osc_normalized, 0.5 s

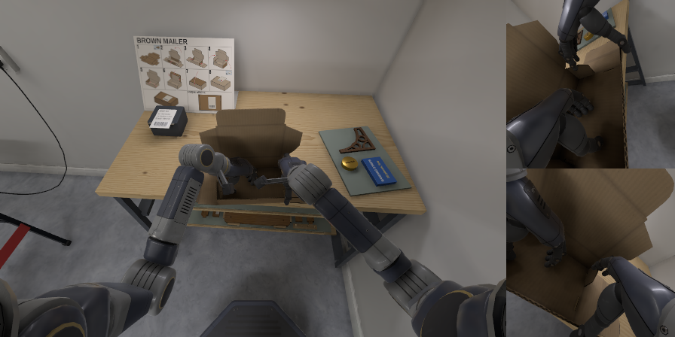R 493 -99 908, 13 1 -99, 99 4 13, 96, tips 15 -24 116, 21 107 123, 4 115 118, -12 109 120, -28 106 101. L 505 34 867, 1 0 -100, -54 84 -1, 52, tips 14 -14 124, 21 -81 125, 4 -81 125, -12 -82 122, -28 -84 109. Base. Head 0 52. Camera 101 0 1474, 62 0 -79, 0 -100 0

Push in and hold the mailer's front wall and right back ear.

[0.024, 0.003, 0.010, 0.000, 0.000, 0.000, -1.00, 0.000, 0.059, 0.030, -0.001, -0.042, 0.021, -0.004, -0.030, 0.015, 0.000, -0.025, 0.000, 0.000, -0.009, 0.004, 0.000, 0.000, 0.000, 0.000, 0.000, 0.000, -0.01, 0.006, 0.004, 0.005, -0.007, -0.001, -0.001, 0.000, 0.000, 0.000, 0.000, 0.000, 0.000, 0.000, 0.000, 0.000, 0.000, 0.000, 0.000, 0.000, 0.000]
